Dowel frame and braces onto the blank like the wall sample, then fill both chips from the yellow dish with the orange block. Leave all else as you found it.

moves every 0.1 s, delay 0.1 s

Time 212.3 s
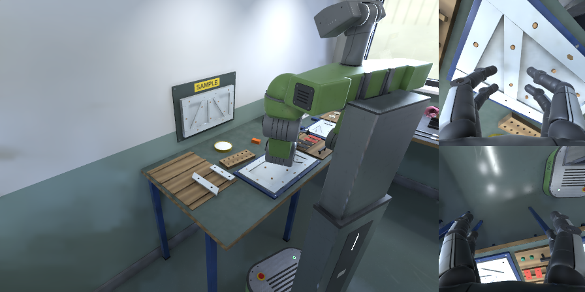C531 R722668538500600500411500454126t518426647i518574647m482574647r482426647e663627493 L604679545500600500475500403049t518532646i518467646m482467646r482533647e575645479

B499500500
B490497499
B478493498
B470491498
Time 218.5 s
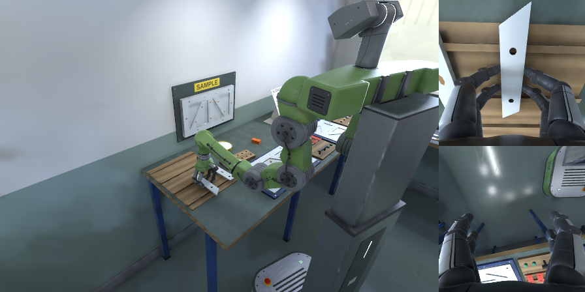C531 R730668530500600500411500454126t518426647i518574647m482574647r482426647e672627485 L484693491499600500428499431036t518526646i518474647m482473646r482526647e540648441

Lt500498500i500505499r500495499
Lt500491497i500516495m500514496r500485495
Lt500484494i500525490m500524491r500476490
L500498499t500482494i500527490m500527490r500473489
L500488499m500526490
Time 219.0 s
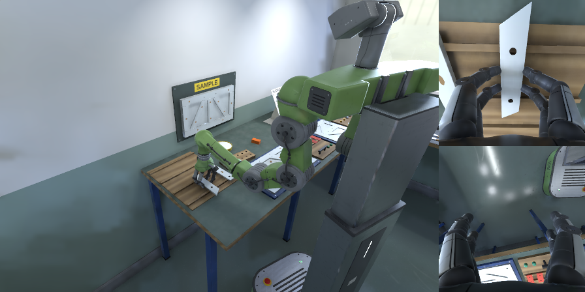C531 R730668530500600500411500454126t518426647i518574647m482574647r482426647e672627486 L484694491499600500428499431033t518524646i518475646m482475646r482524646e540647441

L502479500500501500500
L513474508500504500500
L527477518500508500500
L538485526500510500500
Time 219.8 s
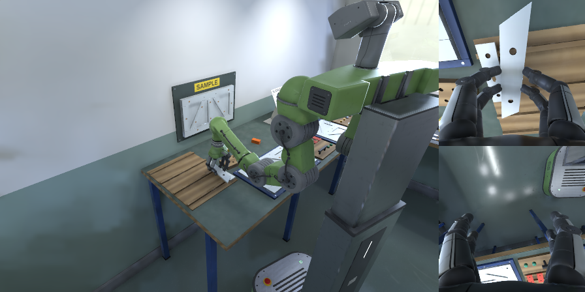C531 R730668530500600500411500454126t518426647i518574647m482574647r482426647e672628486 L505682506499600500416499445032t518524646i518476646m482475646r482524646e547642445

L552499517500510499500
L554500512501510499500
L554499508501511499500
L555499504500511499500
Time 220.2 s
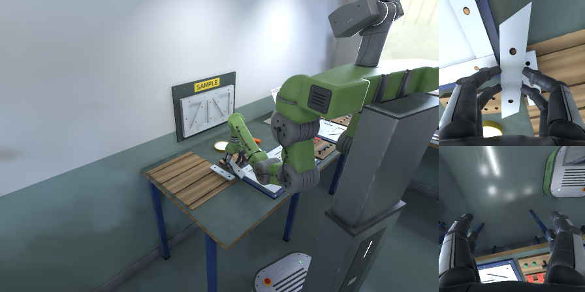C531 R730668530500600500411500454126t518426647i518574647m482574647r482426647e672628486 L527682512499600500409499458032t518524646i518476646m482475646r482524646e554643443

L555499501500511499500
L555500499500510499500
L554502499501510498500
L553507499500510498500
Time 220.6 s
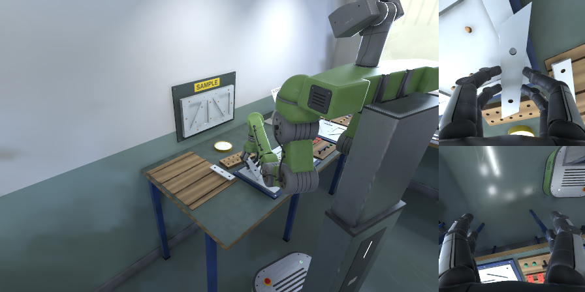C531 R730668530500600500411500454126t518426647i518574647m482574647r482426647e672628486 L550682513499600499404499473032t518524646i518476646m482475646r482524646e559644440

L549512498500510499500
L535517498500506499500
L520519499
L508513500
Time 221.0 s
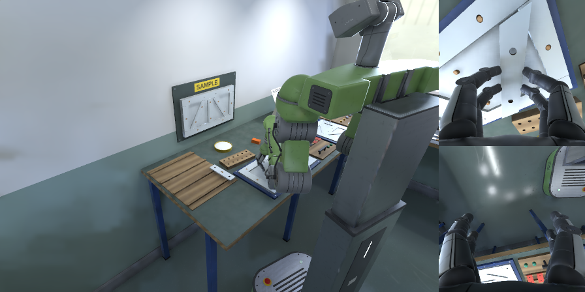C531 R730668530500600500411500454126t518426647i518574647m482574647r482426647e671628485 L568688512499600499401499483032t518524646i518476646m482475646r482524646e562648439

L502505499
hold
hold
hold
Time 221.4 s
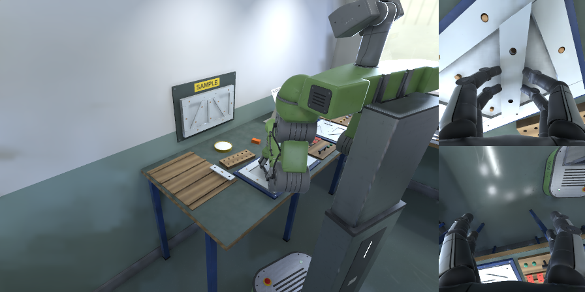C531 R730668530500600500411500454126t518426647i518574647m482574647r482426647e671628485 L569690513500600500401500483032t518524646i518476646m482475646r482524646e562649439

L499501499
L498502499501499500500
L498503499
L499503498
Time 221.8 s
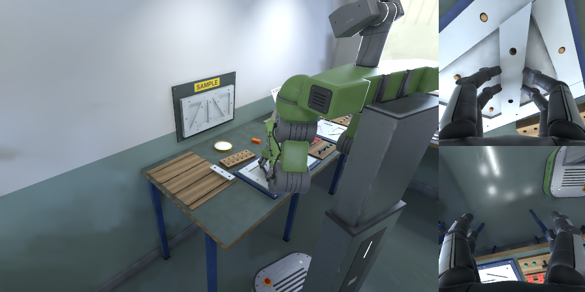C531 R730668530500600500411500454126t518426647i518574647m482574647r482426647e671628485 L569691513500600500402500483032t518524646i518476646m482475646r482524646e562650439

L500504499
L500504499
hold
hold
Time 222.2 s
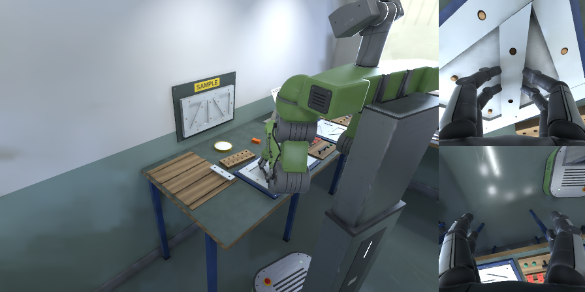C531 R730668530500600500411500454126t518426647i518574647m482574647r482426647e671628485 L569693512500600500402500482032t518524646i518476646m482475646r482524646e562651438

hold
Lt500491497i500513496m500513496r500487496
Lt500499500i500501500m500501500r500499500
L500500499t500501500i500499500m500499500r500501500
Lt500502500i500499500m500499500r500501500
Lt500502500i500499500m500499500r500502500
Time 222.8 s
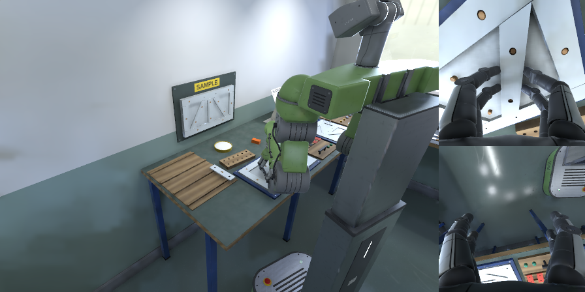C531 R730668530500600500411500454126t518426647i518574647m482574647r482426647e671628485 L569693513500600500402500482037t518526646i518473646m482473646r482525646e562651438

Lt500502500i500498500m500498500r500503500
Lt500505500i500494500m500494500r500508500
Li500493500m500496500r500508500
Li500493500r500508500
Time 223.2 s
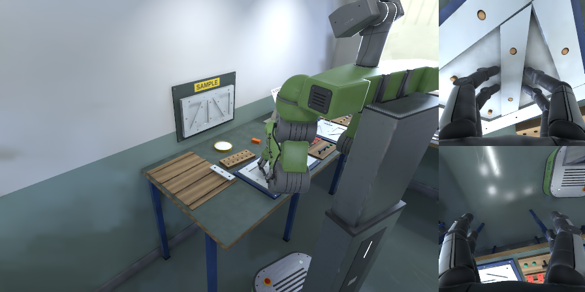C531 R730668530500600500411500454126t518426647i518574647m482574647r482426647e671628485 L569693513500600500402500482046t518531646i518469646m482468646r482531646e562651438

Li500495500
hold
hold
L498488499500498500500i500500501
L495476499500496500500i500502500m500499500r500500501
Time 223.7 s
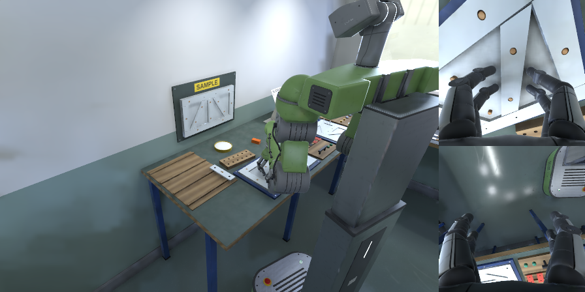C531 R730668530500600500411500454126t518426647i518574647m482574647r482426647e671628485 L569693512500600500402500482051t518532646i518465646m482468646r482535646e562650439

L479473499500492500500i500503500r500498500
L462480499500488500500r500497500
L449489498499485500500
L444495499499485500500
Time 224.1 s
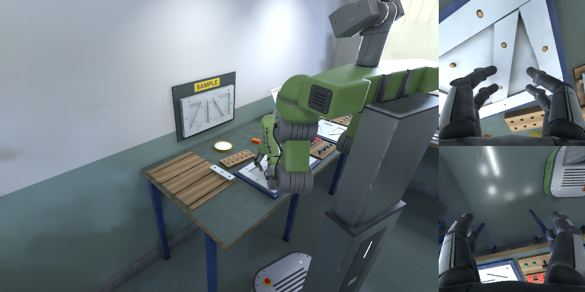C531 R730668530500600500411500454126t518426647i518574647m482574647r482426647e671628485 L558683513500600501405501469049t518532646i518467646m482467646r482534647e560645440

L442498499500485500500
L442499499500485501500
L442500499500484501500
L442501499500484501500
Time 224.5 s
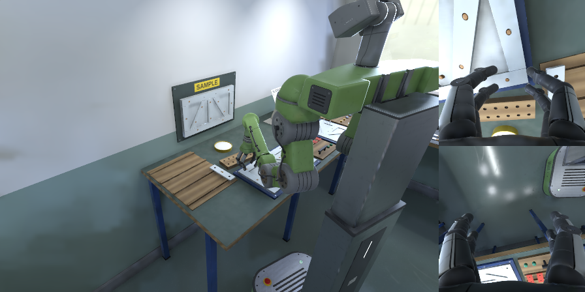C531 R730668530500600500411500454126t518426647i518574647m482574647r482426647e672628486 L535682513501600500414501449048t518532646i518467646m482467646r482533647e554644444

L442504499500485501500
L445507499500486501500
L456511499500490501500
L469514499501494501500
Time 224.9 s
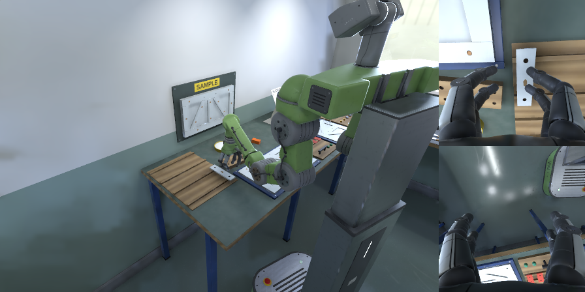C531 R730668530500600500411500454126t518426647i518574647m482574647r482426647e672628486 L512685513501600499426501433048t518532646i518467646m482467646r482533647e546645449

L484510499
L494503499
L499499499500500501500
hold
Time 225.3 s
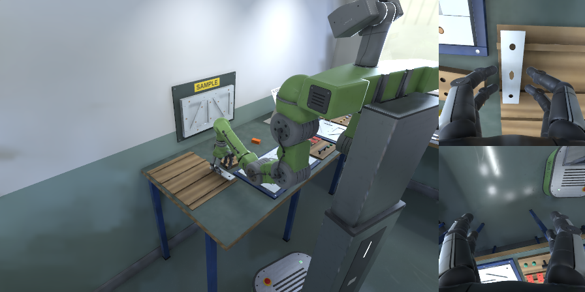C531 R730668530500600500411500454126t518426647i518574647m482574647r482426647e672628485 L506688513501600500429501430048t518532646i518467646m482467646r482533647e544646450

L500500499
L500501499
L500505499
L501510500e501510501
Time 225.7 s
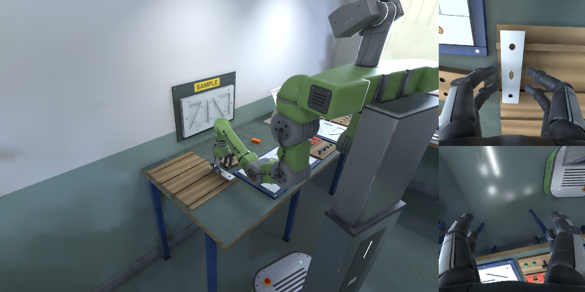C531 R730668530500600500411500454126t518426647i518574647m482574647r482426647e672628486 L506689513500600500429500430048t518532646i518467646m482467646r482533647e544647450

L501512500e501511500
L501512499
L500506499
hold
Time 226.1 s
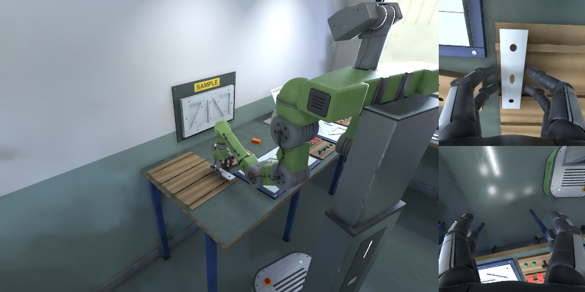C531 R730668530500600500411500454126t518426647i518574647m482574647r482426647e672628486 L506693513500600500429500430048t518532646i518467646m482467646r482533647e544650450

hold
hold
Lt500495500i500505500m500505500r500495500
hold
Li500505500r500495500
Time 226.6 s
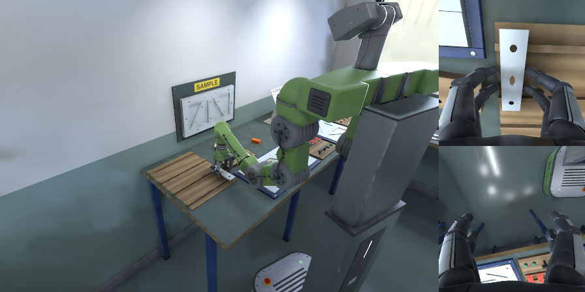C531 R730668530500600500411500454126t518426647i518574647m482574647r482426647e672628486 L506693513500600500429500430041t518528646i518471647m482471646r482530647e544650450

Lt500496500i500505500m500504500r500495500
Lt500496500i500505500m500504500r500495500
Lt500501500i500501500m500505500r500495500
Lt500496499i500506499m500506499r500494499
Lt500489497i500517495m500516496r500484495
Lt500481494i500526490m500525491r500475490
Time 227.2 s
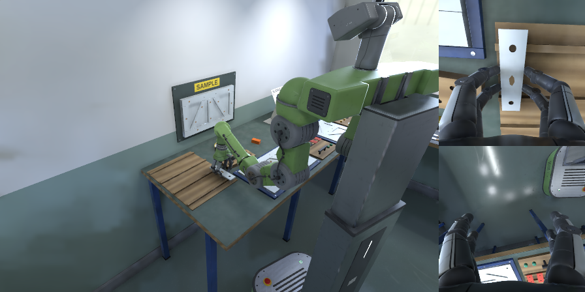C531 R730668530500600500411500454126t518426647i518574647m482574647r482426647e672628486 L506693513500600500429500430035t518526646i518475647m482474647r482525647e544650450

Li500527490m500526490r500473490
L500494499t501482493i500526490r500474490
L500483499
L509476501500501501500
L525475504
